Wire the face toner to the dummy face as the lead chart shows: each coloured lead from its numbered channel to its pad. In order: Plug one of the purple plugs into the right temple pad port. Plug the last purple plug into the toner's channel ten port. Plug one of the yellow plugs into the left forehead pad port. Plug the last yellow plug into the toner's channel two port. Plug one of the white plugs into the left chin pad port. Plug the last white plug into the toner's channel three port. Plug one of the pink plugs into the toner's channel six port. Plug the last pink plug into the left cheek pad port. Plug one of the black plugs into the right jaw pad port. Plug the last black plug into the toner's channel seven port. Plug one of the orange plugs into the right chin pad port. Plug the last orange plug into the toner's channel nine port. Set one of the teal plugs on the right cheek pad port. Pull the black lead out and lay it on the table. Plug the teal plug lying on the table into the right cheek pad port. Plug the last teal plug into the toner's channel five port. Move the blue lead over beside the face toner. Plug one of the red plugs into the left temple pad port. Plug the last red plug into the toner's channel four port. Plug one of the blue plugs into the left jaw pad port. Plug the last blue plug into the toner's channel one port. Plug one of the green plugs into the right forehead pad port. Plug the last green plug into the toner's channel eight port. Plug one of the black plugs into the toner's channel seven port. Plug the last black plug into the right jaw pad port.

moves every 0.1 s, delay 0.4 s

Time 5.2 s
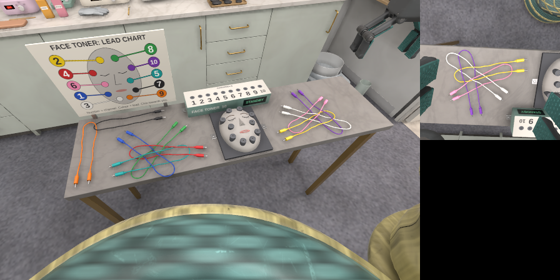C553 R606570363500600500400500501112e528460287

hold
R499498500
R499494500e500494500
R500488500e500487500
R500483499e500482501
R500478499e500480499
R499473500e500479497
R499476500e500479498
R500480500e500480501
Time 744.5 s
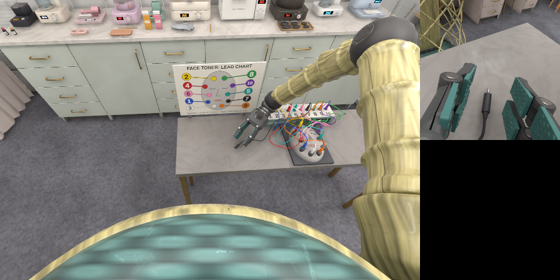C553 R537691389437554445434500575044e595561355

R499503499
hold
R500500500501500500485
hold
hold
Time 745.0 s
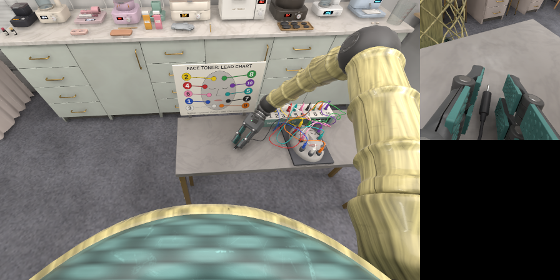C553 R534697388439554442432500573026e591567356

hold
R499500500
R499503500
R499505500
R500505499
hold
R500503499500500500494
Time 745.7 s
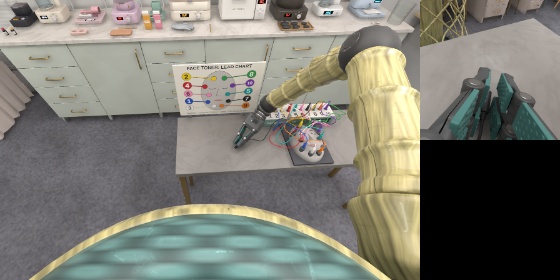C553 R534697388439554443432499573012e591566356

R500503499500500500494
R500503499500500500494
hold
hold
hold
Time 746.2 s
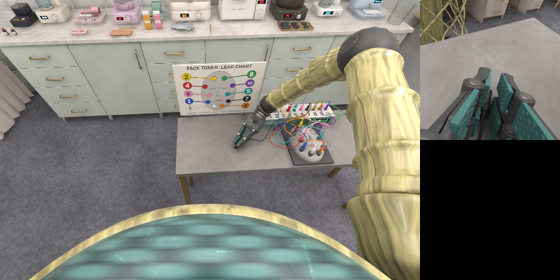C553 R534697388438554443432499573012e591567357

R500490499
R502475499
R509460499501499498500
R516453497502497497500
R520451497505494495500e507448487
R523454497508491492500e502444485
R522458497510490491500
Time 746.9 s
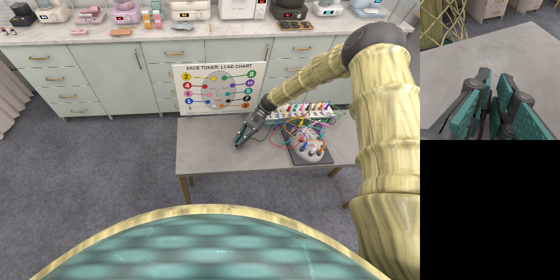C553 R535690387439555443432499573011e593558354

R521463496511489490500
R520468496512488490500
R521470495512488490500
R523472495512488491500
R524473494513488492500
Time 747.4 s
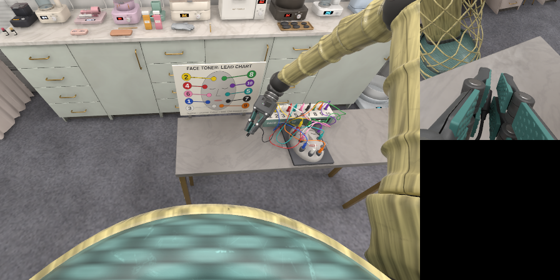C553 R545668386451567444424499565011e594534348

R527475494514489492500
R528476494514489493500
R529477493514489494500
R531479493514488494500
R532482493514489494500
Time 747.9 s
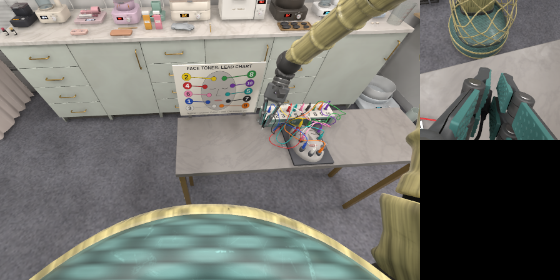C553 R559651383477587457411499546011e589504334

R533483492515489495500
R534484492515489496500
R534484493515489497500e516478467
R535485493515489498500e520481466
R536487493515489498500e521483466
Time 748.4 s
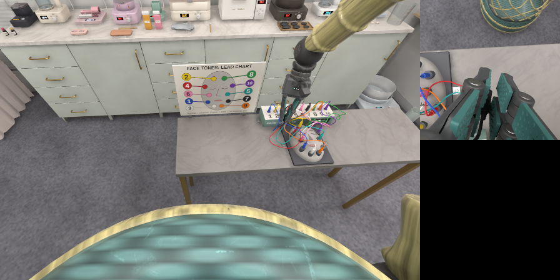C553 R574641379492597476404499528011e589489322

R537490493515489498500
R538494494515489499500
R539500495515490500500
R539507495516490501500
R537516495516489502500
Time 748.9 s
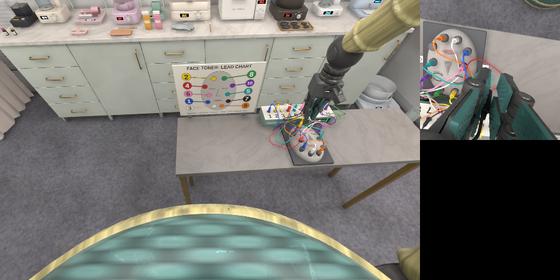C553 R593633375499600504400499507011e599477303

R534523496515489502500
R532531497514490502500
R530537498513491503500
R528542499511492503500
R528544499509494502500
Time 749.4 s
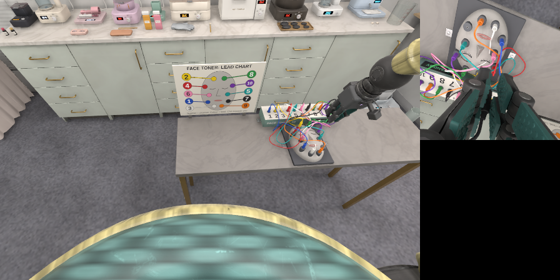C553 R614635372495595532401499486011e621480287

R521543498505497501500
R512540499
R504531500
R498523500
R496511499501500499500
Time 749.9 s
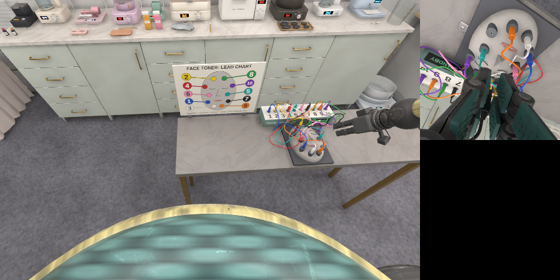C553 R629655371483585550405499469011e651505277

hold
R498499499500500500500
hold
hold
hold
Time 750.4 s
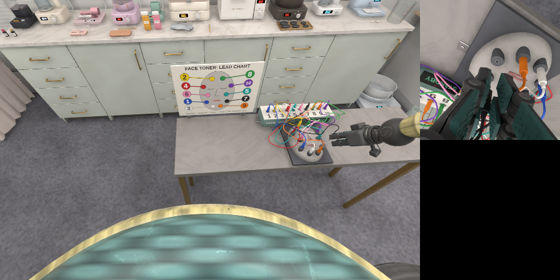C553 R631671370483584552405500469011e651515285

hold
R500500500
R499499500
hold
hold
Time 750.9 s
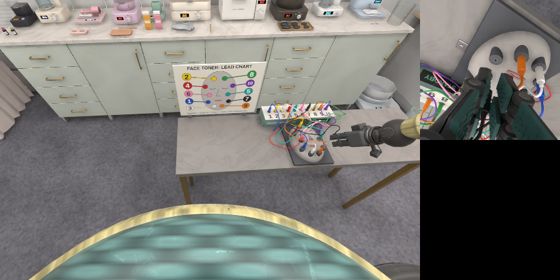C553 R633671370483584552405500469011e656517283

R496505501
R494511502
R496515501
R497515501
R498514500
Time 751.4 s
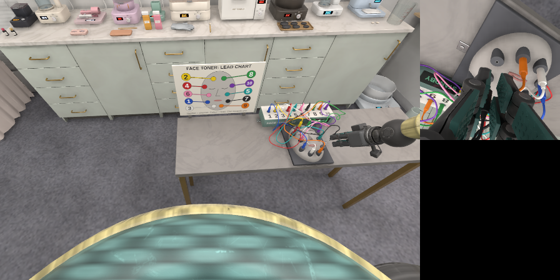C553 R634671370483584552405500469011e656518285

R499513499
R499512499
R499510500e496505510
R499509500
R499507500
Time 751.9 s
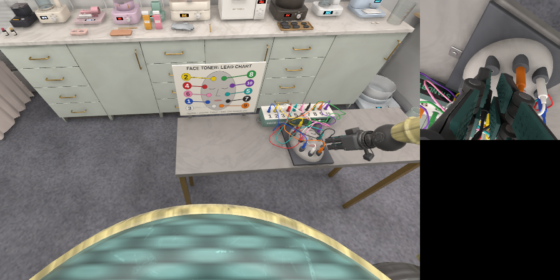C553 R632679371483584552405500469011e655522291

hold
hold
hold
R499506499
R500509499
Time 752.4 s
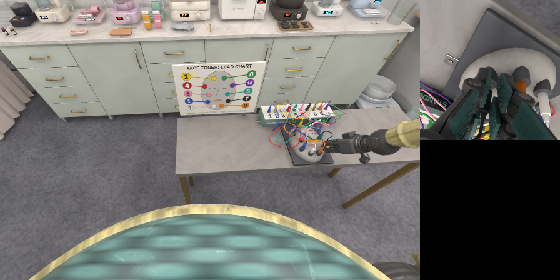C553 R632684371483583552405500469011e654525295

R500510498
R500512498
R500511499
hold
R499502499
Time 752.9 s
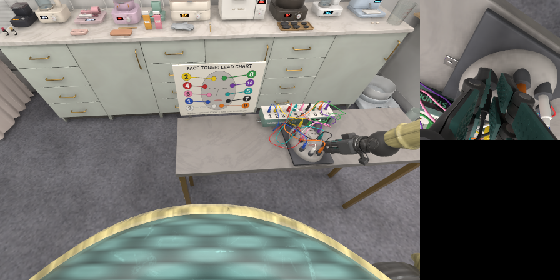C553 R632685371483583553405500469011e655527295

R499499500
R499498500
hold
hold
R499500499
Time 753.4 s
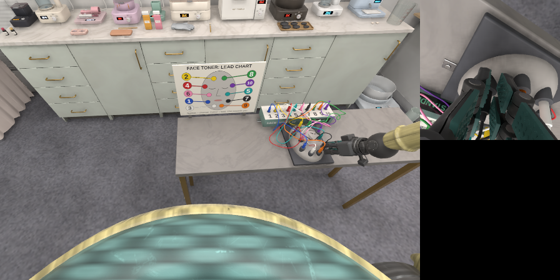C553 R632686371483583553405500469011e655528296

R499502499
R499503500
R499503500499500500510
R499503500499500500509
hold
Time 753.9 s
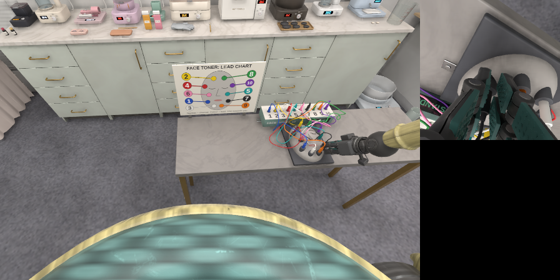C553 R632686371483584552405500469011e654527296

hold
R500496498
R502484493
R503471487
R501461481
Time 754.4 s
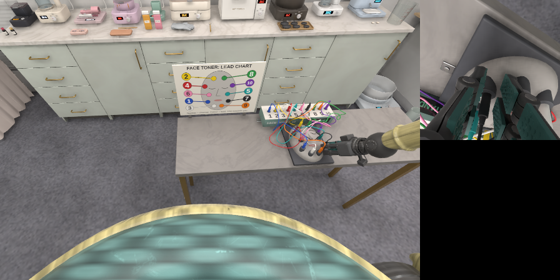C553 R632687370483584552405500469020e654528297

R498458477500501500540
R492460477499505500540
R486465479497510499540
R483469481497513499540
R481471482497514499540
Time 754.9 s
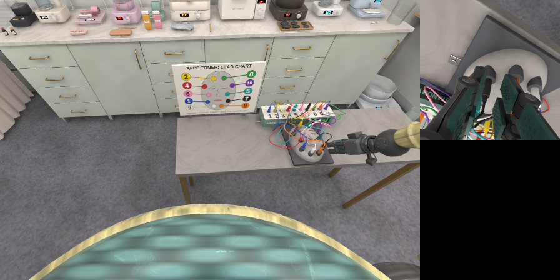C553 R633677365483584552405500469020e655519287

R482473482497512499539
R487479485498508500500
R492487490499504500500
R497495496499501500500
hold
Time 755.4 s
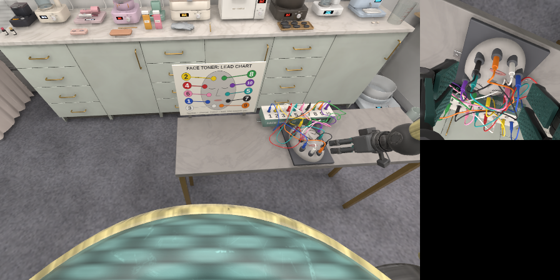C553 R626658354493585552401500487090e634493290

hold
hold
hold
R499500500
R498499500
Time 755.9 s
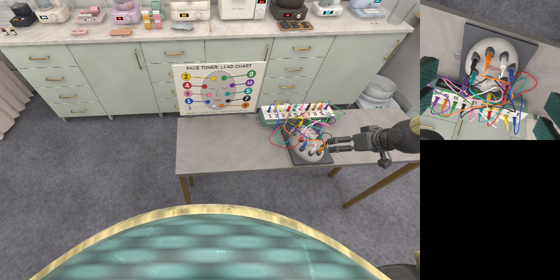C553 R622651350497587550400500495112e624485291

R497498500
hold
hold
hold
hold
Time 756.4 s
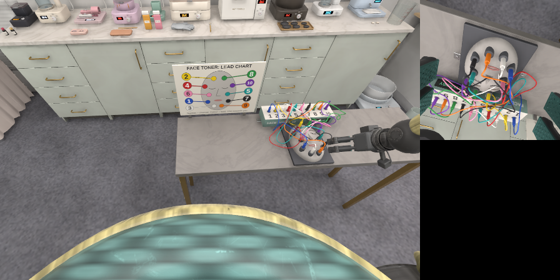C553 R622651350497587550400500495112e624485291

hold
hold
hold
hold
hold
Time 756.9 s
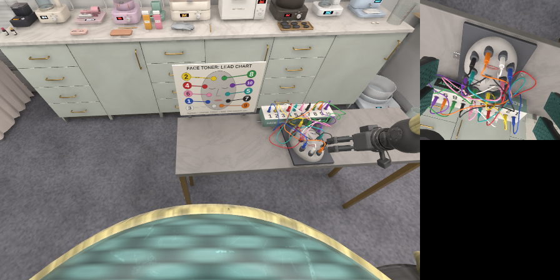C553 R622651350497587550400500495112e623484291

hold
hold
hold
hold
hold
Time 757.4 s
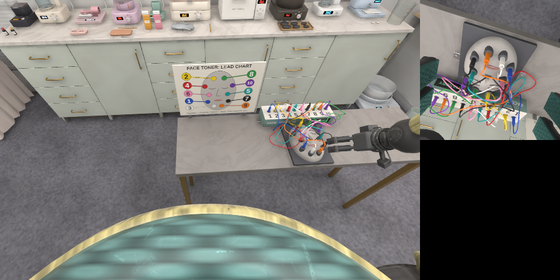C553 R622651350497587550400500495112e623484291

done
